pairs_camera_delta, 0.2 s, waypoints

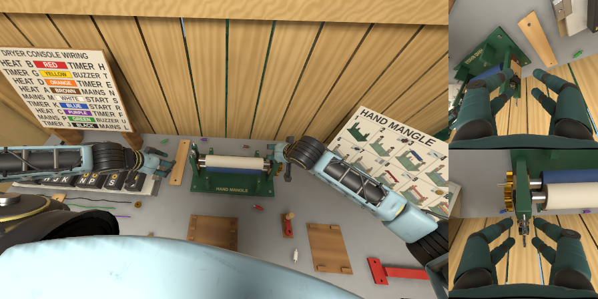R 208 13 646, 1 2 100, -100 -8 1, 31, tips 19 -23 131, 19 24 131, -19 22 131, -19 -22 131. L -214 49 622, 32 12 94, -78 -53 34, 29, tips 18 23 131, 19 -23 131, -19 -23 131, -19 22 131. Base. Camera 1549, 0 -55 -84

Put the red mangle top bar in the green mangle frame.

R: position x=-3 y=+25 z=-53 rotation rx=-1.3 ry=+1.8 rz=+3.7 grip=+13 thumb thumb_x=+0 thumb_y=-7 thumb_z=+0 index index_x=+0 index_y=+7 index_z=+0 middle middle_x=+0 middle_y=+8 middle_z=+0 ring ring_x=+0 ring_y=-8 ring_z=+0 | L: position x=+0 y=+0 z=+0 rotation rx=+0.0 ry=-0.1 rz=+0.0 grip=+1 index index_x=+0 index_y=+0 index_z=+0 middle middle_x=+0 middle_y=+0 middle_z=+0 ring ring_x=+0 ring_y=+0 ring_z=+0 | base forward=+0 left=+0 turn_left=+0.0
